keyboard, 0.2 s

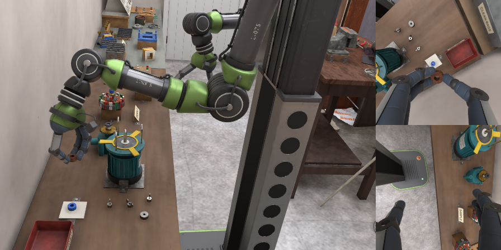R 68 566 1209, -27 95 -15, -96 -28 -9, 126, tips 0 -75 146, 12 74 147, -12 74 147. L -244 572 772, 0 100 1, -56 1 -83, 13, tips 0 15 143, 12 -14 146, -12 -15 146. Base. Camera 1607, 5 51 86, 100 -9 0

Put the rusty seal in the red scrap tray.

L> a18 f4 s40 q3 x12
